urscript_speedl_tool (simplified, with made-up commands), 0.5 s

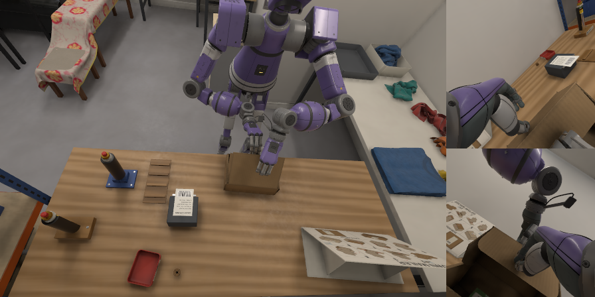R 246 773 479, 9 57 -82, 6 -82 -57, 0, tips 14 41 124, 21 51 125, 4 50 125, -13 51 122. L 246 744 393, -3 100 -9, 31 9 95, 30, tips 15 -24 125, 21 -70 125, 4 -70 125, -13 -70 122. Base. Camera 937, 10 84 53, 99 -12 0

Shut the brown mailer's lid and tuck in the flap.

right: speedl(in_tool([0.005, -0.067, 0.015, 0.00, 0.00, 0.00]), a=5)
right: rq_move(255)
right: set_thumb([0.006, 0.040, -0.019])
right: set_index([-0.003, -0.023, -0.010])
right: set_middle([0.001, -0.012, -0.006])
right: set_ring([0.000, 0.000, 0.000])
left: speedl(in_tool([0.000, 0.007, 0.080, 0.00, 0.00, 0.00]), a=5)
left: rq_move(173)
left: set_thumb([0.000, 0.000, 0.000])
left: set_index([0.000, 0.000, 0.000])
left: set_middle([0.000, 0.000, 0.000])
left: set_ring([0.000, 0.000, 0.000])
set_base([0.000, 0.000, 0.000])
